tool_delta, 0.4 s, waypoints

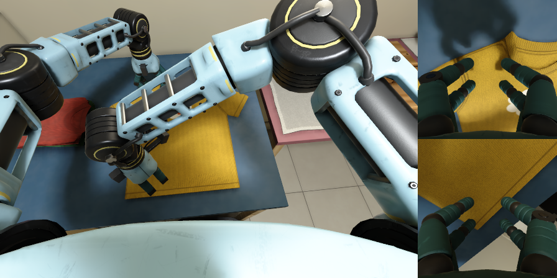R -156 478 143, 0 100 0, 72 0 -69, 36, tips 19 -26 131, 19 26 131, -19 26 131, -19 -26 131. L -202 511 497, 0 100 0, 100 0 9, 36, tips 19 26 131, 19 -26 131, -19 -26 131, -19 26 131. Base. Head 0 62. Camera 1309, 0 88 47, 100 0 0

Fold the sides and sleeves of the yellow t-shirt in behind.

R489499527500500439499t500500500i500500501m500500501r500500501 L500499509500500500501t500500499i500500500m500500500r500500500 B500500500
